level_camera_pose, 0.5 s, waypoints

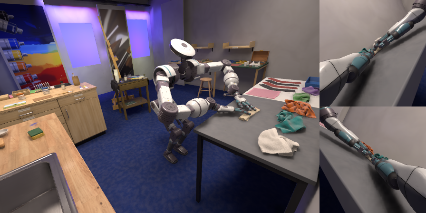R 565 656 1077, 41 90 -13, 85 -43 -30, 34, tips 72 128 92, 37 176 120, 6 188 127. L 704 655 1192, 7 91 -42, -17 42 89, 35, tips 73 -128 92, 38 -176 121, 6 -190 126. Base. Camera 1407, -3 41 91, 100 8 0
R641664519541590487585457470034t500500500i500500500m500500500 L676664548507591458483542589035t500500500i500500500m500500500 B500500500

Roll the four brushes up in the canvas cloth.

R638660523541590487585457470034m500501500 L673660551507591459483542589034i500500499m500500499
